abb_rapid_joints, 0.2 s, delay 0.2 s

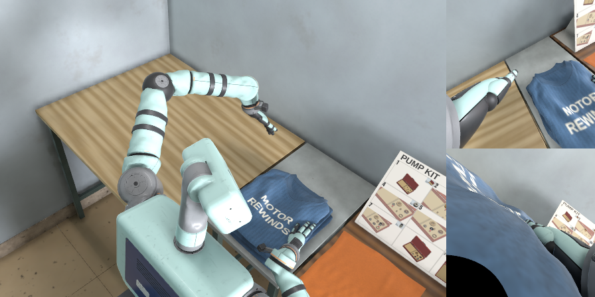R joints 32 29 -54 114 4 -80 100, 479 -36 1, 41 21 -89, 91 0 42, 23, tips 42 88 62, 22 119 82, 3 128 87. L joints 121 70 -115 84 145 -69 58, 560 242 237, -40 -35 -85, -89 -7 45, 24, tips 46 -87 63, 22 -119 84, 4 -128 86. Torso joints 221. Base. Camera -264 -387 1174, 52 50 -69, 73 -69 5
T_ROB_R: MoveAbsJ [31.6,28.6,-54.3,114.2,3.5,-80.3,99.6], vmax, fine, tool0;
T_ROB_R: g_MoveTo 22.8;
T_ROB_R: Set_thumb [41.7,88.3,62.2];
T_ROB_R: Set_index [22.0,119.4,82.5];
T_ROB_R: Set_middle [3.4,127.9,86.6];
T_ROB_L: MoveAbsJ [120.6,69.6,-115.5,84.2,145.3,-68.5,58.0], vmax, fine, tool0;
T_ROB_L: g_MoveTo 23.5;
T_ROB_L: Set_thumb [46.3,-87.3,62.8];
T_ROB_L: Set_index [22.1,-118.6,84.0];
T_ROB_L: Set_middle [4.1,-128.3,85.7];
Set_torso [220.6];
Set_base [0.0,0.0,0.0];

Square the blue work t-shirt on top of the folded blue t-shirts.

T_ROB_R: MoveAbsJ [32.2,28.0,-51.7,117.3,9.2,-84.9,97.0], vmax, fine, tool0;
T_ROB_R: g_MoveTo 15.7;
T_ROB_R: Set_thumb [41.9,88.3,62.2];
T_ROB_R: Set_index [19.8,107.0,93.5];
T_ROB_R: Set_middle [3.9,127.2,87.4];
T_ROB_L: MoveAbsJ [120.7,69.8,-115.5,84.5,145.2,-68.5,58.1], vmax, fine, tool0;
T_ROB_L: Set_thumb [46.3,-87.4,62.7];
T_ROB_L: Set_index [22.4,-120.9,80.6];
Set_base [-0.1,0.0,0.0];
